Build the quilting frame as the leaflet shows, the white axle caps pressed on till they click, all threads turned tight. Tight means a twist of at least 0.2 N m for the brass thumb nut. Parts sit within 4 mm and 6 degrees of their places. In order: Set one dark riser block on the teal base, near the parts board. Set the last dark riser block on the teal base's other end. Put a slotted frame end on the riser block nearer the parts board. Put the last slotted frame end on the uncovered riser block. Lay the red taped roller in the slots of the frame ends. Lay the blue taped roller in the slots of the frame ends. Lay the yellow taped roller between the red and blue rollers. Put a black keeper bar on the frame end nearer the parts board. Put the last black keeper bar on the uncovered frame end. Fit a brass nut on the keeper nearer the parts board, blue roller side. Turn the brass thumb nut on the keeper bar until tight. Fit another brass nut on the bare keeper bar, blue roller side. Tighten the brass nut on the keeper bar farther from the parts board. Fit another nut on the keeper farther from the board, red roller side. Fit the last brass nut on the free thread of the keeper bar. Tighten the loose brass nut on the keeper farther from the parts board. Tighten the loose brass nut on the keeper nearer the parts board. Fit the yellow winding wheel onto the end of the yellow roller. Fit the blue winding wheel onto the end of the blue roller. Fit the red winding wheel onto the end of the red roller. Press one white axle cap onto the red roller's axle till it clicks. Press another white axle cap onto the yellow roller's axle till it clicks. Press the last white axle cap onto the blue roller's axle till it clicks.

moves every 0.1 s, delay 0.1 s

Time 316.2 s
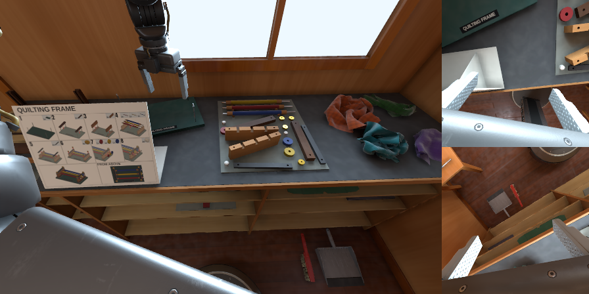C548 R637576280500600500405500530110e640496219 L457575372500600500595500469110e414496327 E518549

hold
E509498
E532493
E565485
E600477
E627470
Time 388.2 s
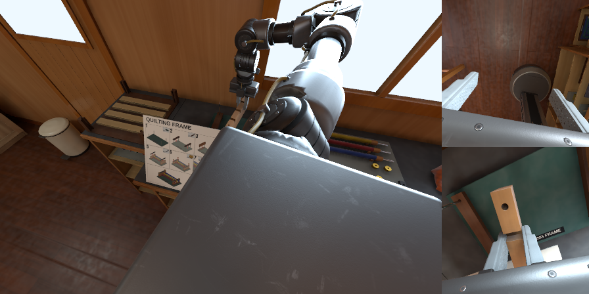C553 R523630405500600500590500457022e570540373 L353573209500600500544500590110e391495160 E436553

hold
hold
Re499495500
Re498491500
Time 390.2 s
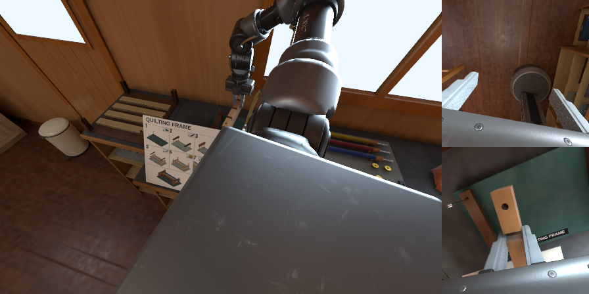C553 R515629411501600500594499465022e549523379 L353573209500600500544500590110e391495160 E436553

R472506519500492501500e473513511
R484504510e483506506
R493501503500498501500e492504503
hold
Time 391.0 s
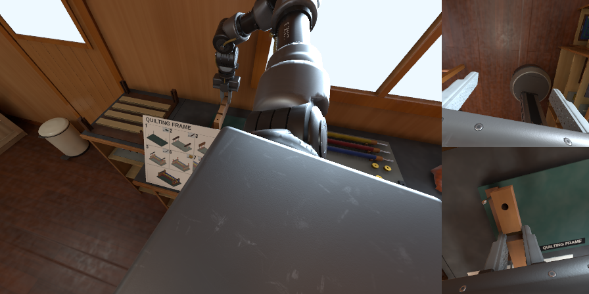C553 R505632418500600500597500474022e542527382 L353573209500600500544500590110e391495160 E436553

R486500503
R479499505
R476499506
R478500505500500500500
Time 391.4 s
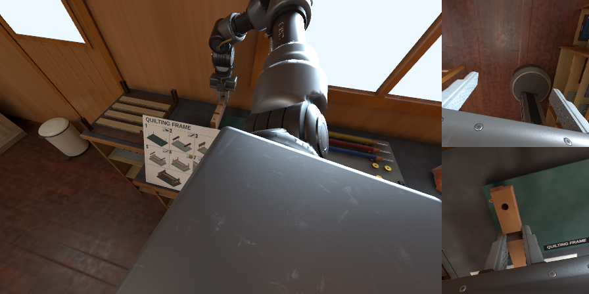C553 R501632419500600500597500474022e537526382 L353573209500600500544500590110e391495160 E436553

R484500504
hold
R498499500
R501501499
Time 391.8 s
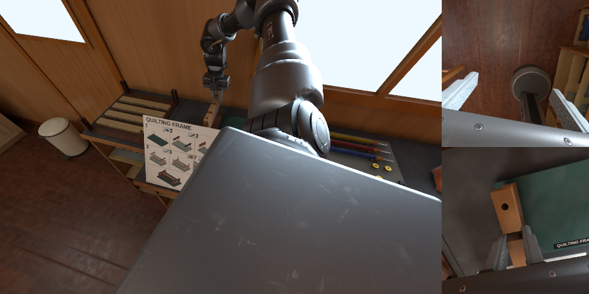C553 R494632421500600500597500474022e530526383 L353573209500600500544500590110e391495160 E436553

R500504499
R500506500
R500505500
R500503500
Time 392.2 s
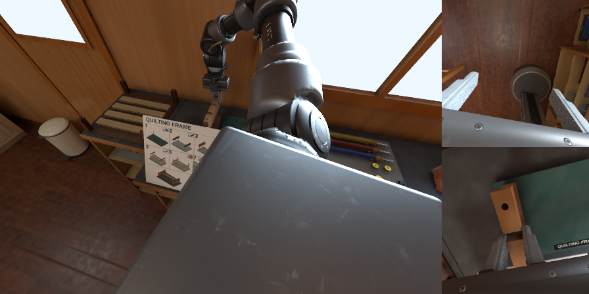C553 R494634421500600500597500474022e529527383 L353573209500600500544500590110e391495160 E436553

hold
hold
hold
hold
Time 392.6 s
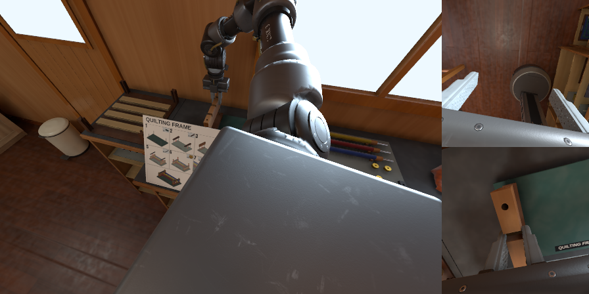C553 R494635421500600500597500474022e529528384 L353573209500600500544500590110e391495160 E436553

hold
R499501501497501498500
R498504501496501497500
R498508501497501497500
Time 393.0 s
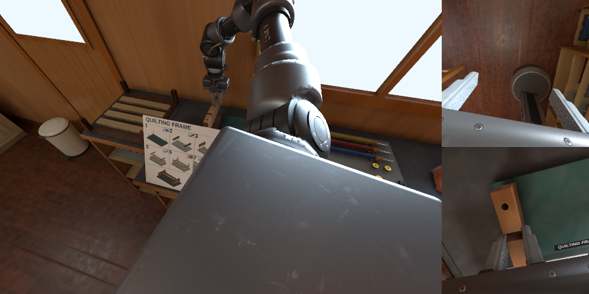C553 R494636421501600498596498473022e528528384 L353573209500600500544500590110e391495160 E436553

R499510500
R499507500
hold
hold
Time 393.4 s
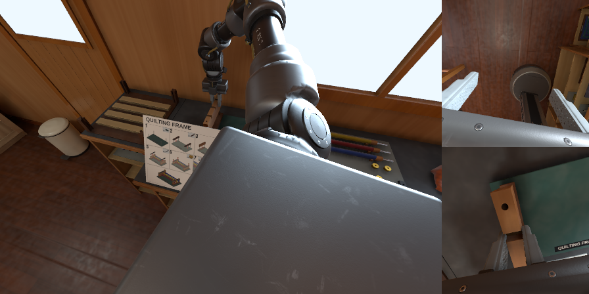C553 R494639421504600496596495474022e523530384 L353573209500600500544500590110e391495160 E436553

hold
hold
R501504499502500502500
R502511498503500504500
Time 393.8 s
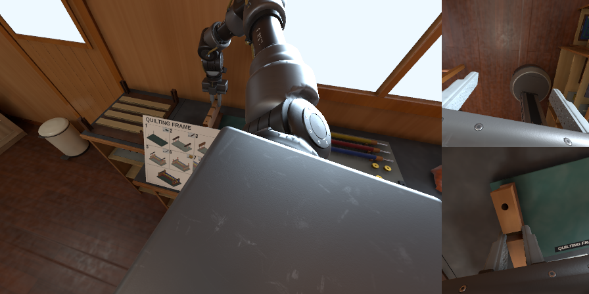C553 R494639422504600497596496474022e523530384 L353573209500600500544500590110e391495160 E436553

R502520498503500503500
R501527499
R500530499
R500527499
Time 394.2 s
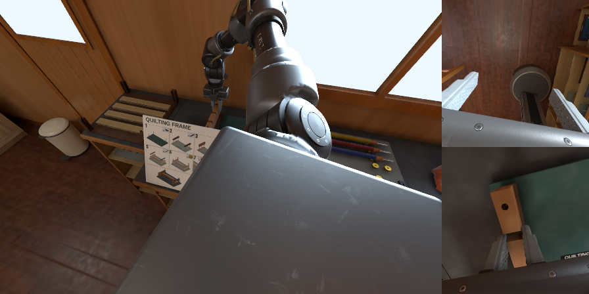C553 R494648421500600500596500474022e525534385 L353573209500600500544500590110e390495160 E436553

R500519499
R500512499
R500505499
hold
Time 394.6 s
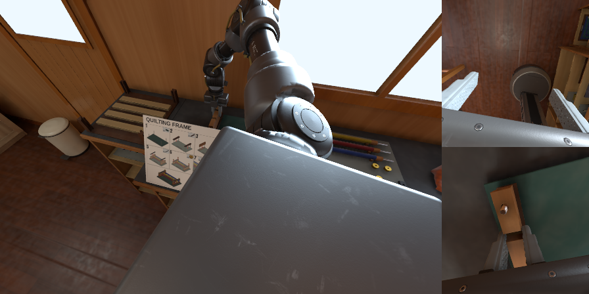C553 R494655421500600500596500474022e522540386 L353573209500600500544500590110e391495160 E436553

hold
R500501500
hold
R500502500500500500512
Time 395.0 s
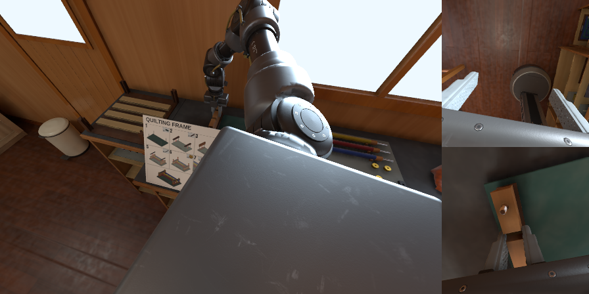C553 R494655421500600500596500474022e522540386 L353573209500600500544500590110e391495160 E436553

hold
hold
R500500500
hold
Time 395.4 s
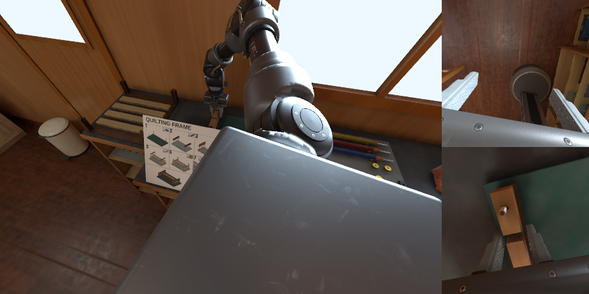C553 R494656421500600500596500474034e521540386 L353573209500600500544500590110e391495160 E436553

hold
hold
hold
hold
R500491500
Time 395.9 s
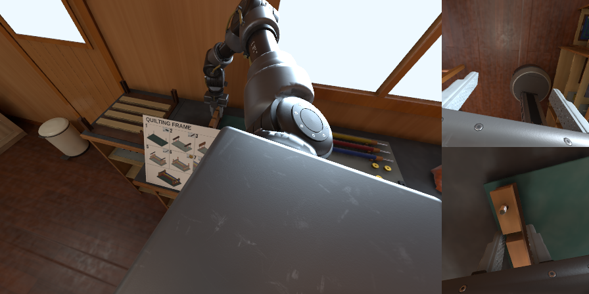C553 R494656421500600500596500474034e522540386 L353573209500600500544500590110e391495160 E436553

R500481500
R502465501500501500500
R507454501500502500500
R520453504501507500500
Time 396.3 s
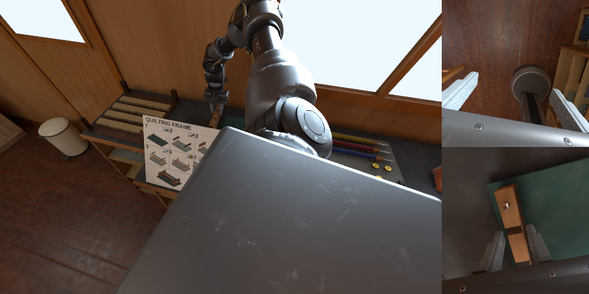C553 R494649421500600500596500473034e525535385 L353573209500600500544500590110e391495160 E436553

R534461507501512500500
R546478510502516500500
R553492511502519501504
R554507511502519501500
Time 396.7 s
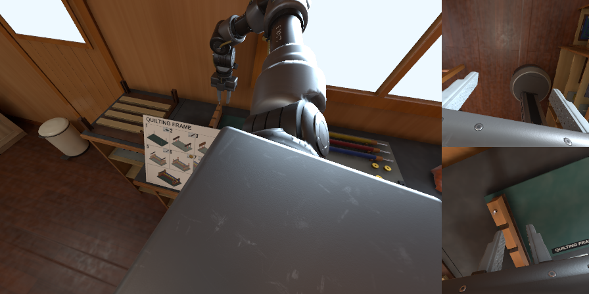C553 R508633424499600503590502457034e545530382 L353573209500600500544500590110e391495160 E436553

R550514510502518501500
R539516508501514500500
R525512505501510500500
R512507502
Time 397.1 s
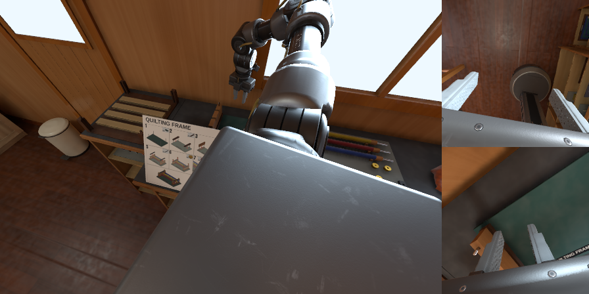C553 R524637428498600505580504440038e554535380 L353573209500600500544500590110e390495160 E436553

R504502500
hold
hold
hold
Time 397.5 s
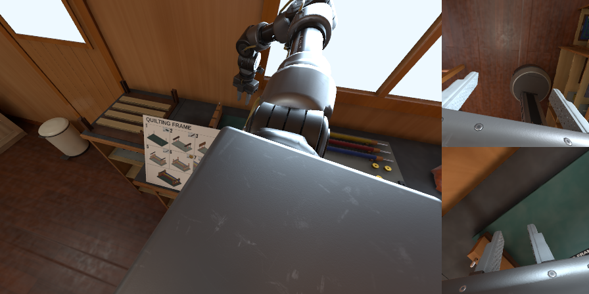C553 R527639428499600505577504437038e556536380 L353573209500600500544500590110e391495160 E436553

B500500497
B500500487
B500500471
R502500500 L501500502 B500500455
R503501501 B500500443
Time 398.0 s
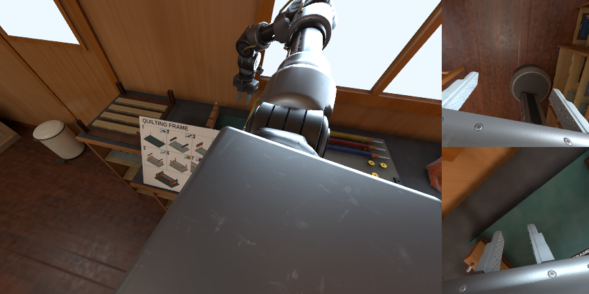C552 R528639428499600505577504437038e556536380 L353573209500600501544499590110e391495160 E436553

R503501501 L502499503 B500500433
R502501501 B500500427
R501500500500501500500 L500499500 B500500423
B500500424
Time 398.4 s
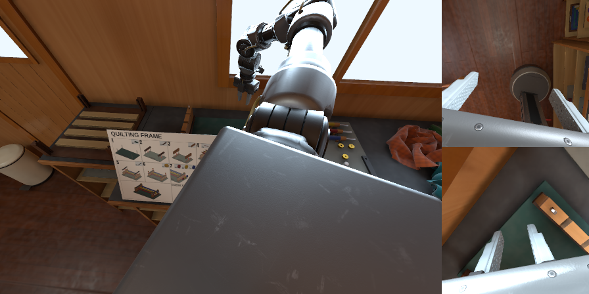C553 R528639428499600505577504437038e556536379 L353573210500600500544500590110e391495160 E436553

R500499499 B500500429
B500500434
B500500445
B500500457
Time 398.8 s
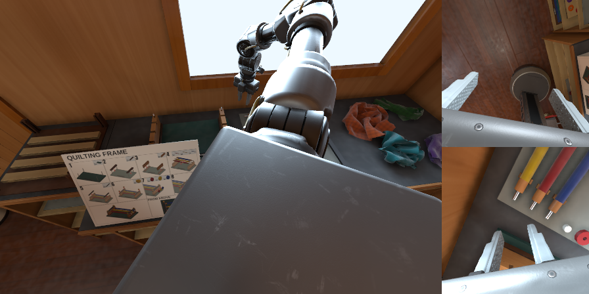C553 R528639428499600505577504436038e559536378 L353573210500600500544500590110e389495162 E436553

R498499499 B500500471
L499501497 B500500486
R497499499500499500500 L499501496
hold
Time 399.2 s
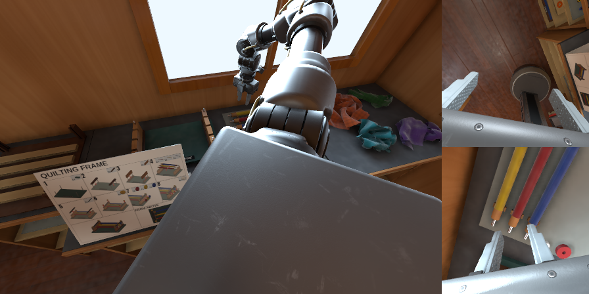C553 R528639428499600505577504436038e556536379 L353573209500600500544500590110e391495160 E436553

hold
hold
hold
R509503502500503500500
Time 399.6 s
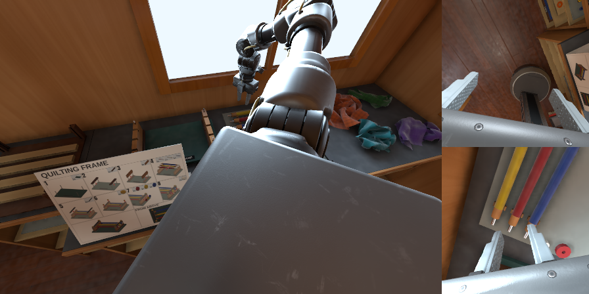C553 R527639428499600505577504437038e556536380 L353573209500600500544500590110e391495160 E436553

R519506504501507501500
R535512507502513501500
R547516510502517502500
R554521512502519502500
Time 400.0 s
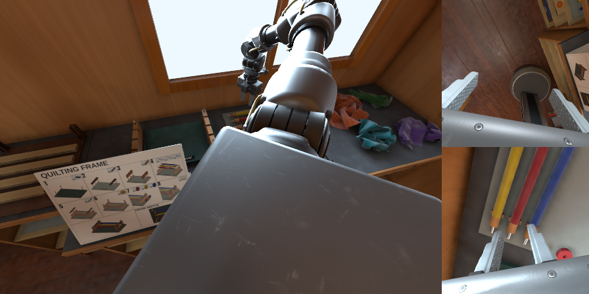C553 R537642430499600507569506428038e559536379 L353573209500600500544500590110e391495160 E436553

R554524513502519502500
R553526512502519502500
R553526512502519502500
R552526511503519503500
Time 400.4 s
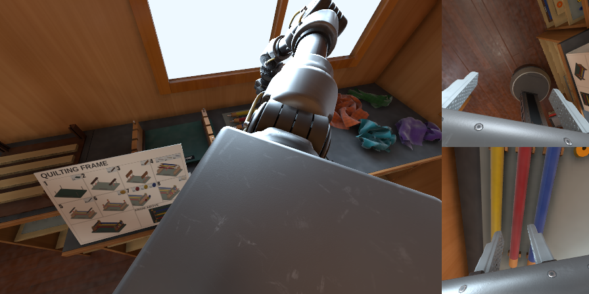C553 R558652435497600509548509413038e562543378 L353573209500600500544500590110e391495160 E436553

R549527510503518502500
R539522508502514502500
R526516506501509501500
R513508503
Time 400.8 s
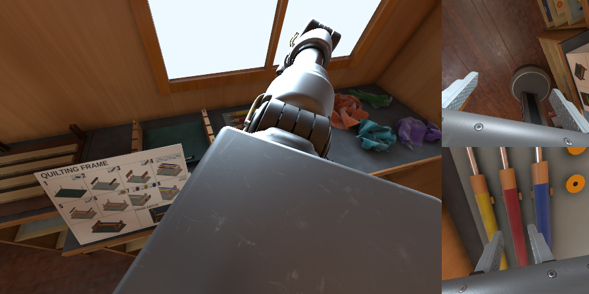C553 R575661439496599512527513405038e563555378 L353573209500600500544500590110e391495160 E436553

R504503501501502500500
hold
hold
hold
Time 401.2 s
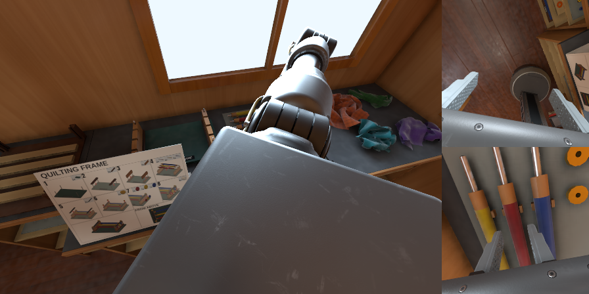C553 R578663440497599513524514404038e563556377 L353573209500600500544500590110e391495160 E436553

hold
hold
R501500500
hold
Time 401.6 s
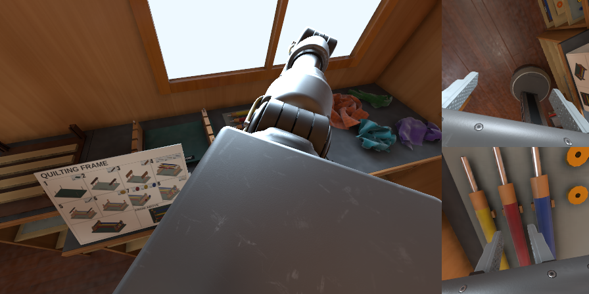C553 R578663440497599513524514404038e563556377 L353573209500600500544500590110e391495160 E436553

hold
hold
hold
R497504500
R495508500
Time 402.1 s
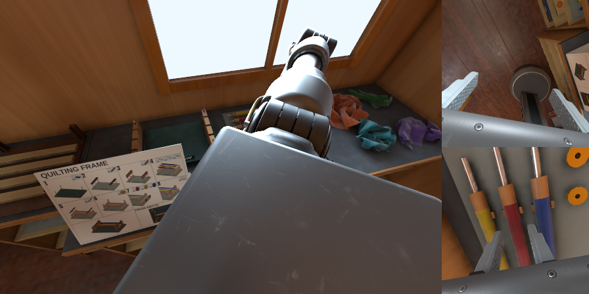C553 R578663440497599513524514404038e563556378 L353573209500600500544500590110e391495160 E436553

R493514500
R493517501
R494517501
R498512501
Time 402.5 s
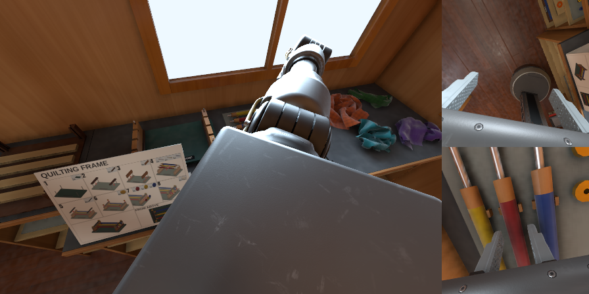C553 R575669440497599513524514404038e562561378 L353573209500600500544500590110e391495160 E436553

R500506501
hold
R500499500
hold
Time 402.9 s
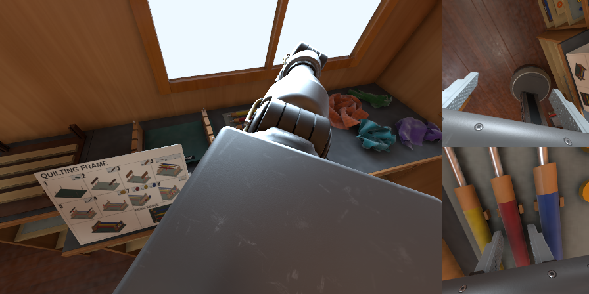C553 R575671440497599513524514404038e561565377 L353573209500600500544500590110e391495160 E436553

R500499500500500500462
hold
hold
hold
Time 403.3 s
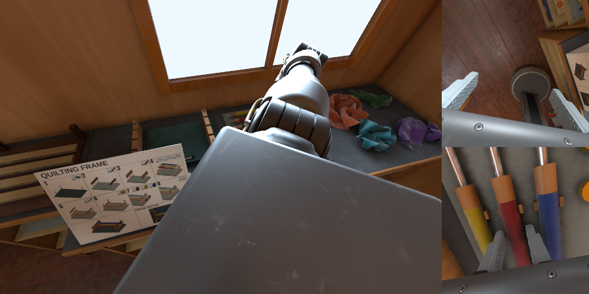C553 R575671440497599513524514404025e561565377 L353573209500600500544500590110e391495160 E436553

hold
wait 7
R500490500
R499480499
R495464495
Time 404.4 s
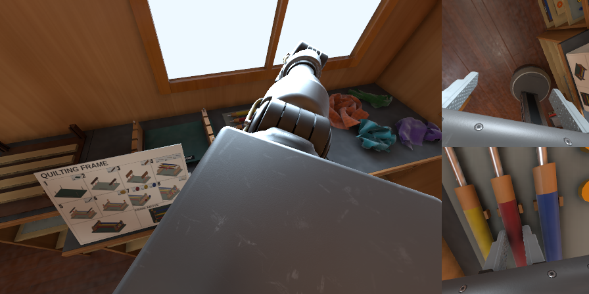C553 R575669440497599514524514404023e562560377 L353573209500600500544500590110e391495160 E436553

R490454489499500500500
R481451480
R472459471498500501500
R466468465498500501500
